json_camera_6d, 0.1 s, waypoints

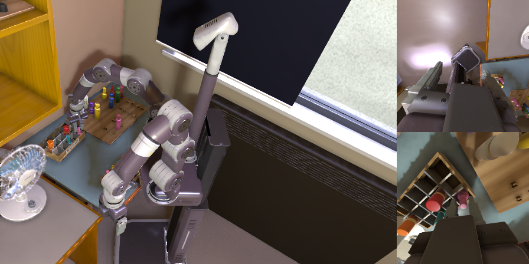R -656 -22 1766, -22 69 69, 75 -33 57, 28. L -306 312 1147, -23 70 68, -67 -62 41, 94. Base. Camera 1426, 21 -69 -69
{"right": {"position": [-0.656, -0.022, 1.766], "rotation": [-0.620, -0.646, 0.445, 0.754, -0.334, 0.566], "gripper": 0.028}, "left": {"position": [-0.306, 0.312, 1.147], "rotation": [-0.710, 0.361, -0.604, -0.667, -0.620, 0.413], "gripper": 0.094}, "base": [0.000, 0.000, 0.000]}

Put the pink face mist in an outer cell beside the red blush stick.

{"right": {"position": [-0.646, -0.041, 1.752], "rotation": [-0.621, -0.643, 0.448, 0.754, -0.334, 0.566], "gripper": 0.028}, "left": {"position": [-0.307, 0.312, 1.147], "rotation": [-0.717, 0.354, -0.600, -0.661, -0.619, 0.424], "gripper": 0.094}, "base": [0.000, 0.000, 0.000]}
